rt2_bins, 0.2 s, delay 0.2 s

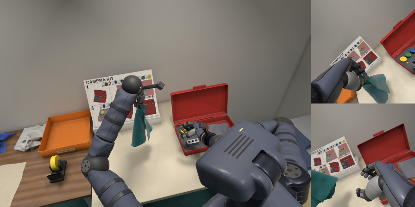R 523 -93 201, 56 66 -50, 76 -64 0, 40, tips 15 19 124, 21 74 125, 4 74 125, -13 75 122, -27 77 109. L 602 74 383, 3 0 -100, -95 32 -3, 0, tips 15 -46 121, 21 -59 125, 4 -56 124, -13 -53 122, -28 -54 109. Base. Camera -77 249 977, 72 -26 -64, -39 -92 -7

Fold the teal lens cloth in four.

0 127 132 129 128 128 125 150 128 129 128 128 128 128 128 128 128 128 128 128 128 128 128 128 128 128 128 128 145 255 128 128 128 128 128 128 128 128 128 128 128 128 128 128 128 128 128 128
